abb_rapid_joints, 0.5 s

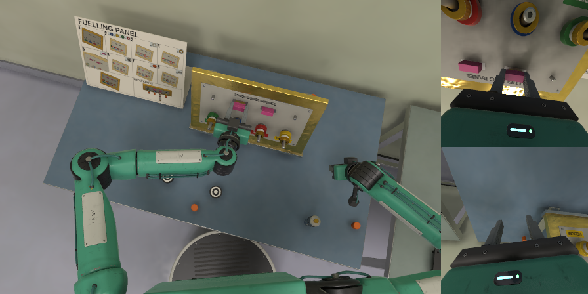R joints -1 82 -23 124 54 -61 44, 447 -442 148, 32 -1 -95, 0 100 -1, 51. L joints 73 15 -100 102 -4 -69 94, 649 -98 267, 90 -32 -30, 33 94 0, 38. Torso joints 809. Base. Camera 239 -5 1324, 26 -2 -97, -8 -100 0
T_ROB_R: MoveAbsJ [-1.4,81.7,-23.5,124.0,54.4,-60.7,43.8], vmax, fine, tool0;
T_ROB_R: g_MoveTo 51.2;
T_ROB_L: MoveAbsJ [73.2,14.8,-99.9,102.4,-4.3,-69.3,94.3], vmax, fine, tool0;
T_ROB_L: g_MoveTo 38.2;
Set_torso [808.6];
Set_base [0.0,0.0,0.0];

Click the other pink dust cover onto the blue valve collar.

T_ROB_R: MoveAbsJ [-1.5,81.9,-23.4,124.1,54.6,-60.6,43.9], vmax, fine, tool0;
T_ROB_L: MoveAbsJ [73.9,14.5,-100.6,101.7,-4.0,-68.9,94.9], vmax, fine, tool0;
T_ROB_L: g_MoveTo 28.2;
Set_torso [807.3];
Set_base [0.1,0.0,0.0];
